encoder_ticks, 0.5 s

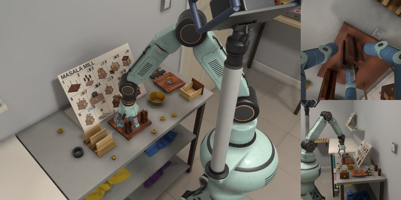R joints -36 28 114 -10 31 45, 368 268 79, 6 0 -100, 100 -1 6, 44, tips 0 -30 147, 26 15 146, -26 15 147. Torso joints 305. Base. Camera -310 814 1049, 51 -52 -68, -70 -71 2
1636,2365,3347,1936,2401,2558,44,0,-30,147,26,15,146,-26,15,147,305,0,0,2048

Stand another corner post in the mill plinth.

1714,2267,3352,1965,2481,2271,56,0,-36,147,31,18,146,-31,18,147,305,0,0,2048
